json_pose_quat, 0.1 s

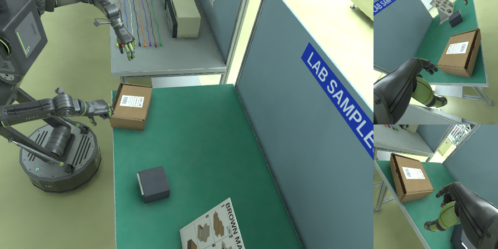R 487 -293 193, 13 12 -98, 71 68 18, 49, tips 15 3 125, 15 90 126, 6 44 75, -10 40 66, -22 40 59. L 493 160 193, 12 -12 -99, -69 70 -17, 73, tips 15 -3 124, 23 -90 126, 6 -90 125, -10 -41 66, -21 -39 60. Base. Camera 809 -1050 1117, 3 64 -77, 99 6 10
{"right": {"position": [0.487, -0.293, 0.193], "rotation": [0.038, 0.394, 0.915, 0.083], "gripper": 0.049, "thumb": [0.015, 0.003, 0.125], "index": [0.015, 0.090, 0.126], "middle": [0.006, 0.044, 0.075], "ring": [-0.010, 0.040, 0.066], "little": [-0.022, 0.040, 0.059]}, "left": {"position": [0.493, 0.160, 0.193], "rotation": [0.032, -0.380, 0.921, -0.078], "gripper": 0.073, "thumb": [0.015, -0.003, 0.124], "index": [0.023, -0.090, 0.126], "middle": [0.006, -0.090, 0.125], "ring": [-0.010, -0.041, 0.066], "little": [-0.021, -0.039, 0.060]}, "base": [0.000, 0.000, 0.000]}

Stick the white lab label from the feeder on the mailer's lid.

{"done": true}
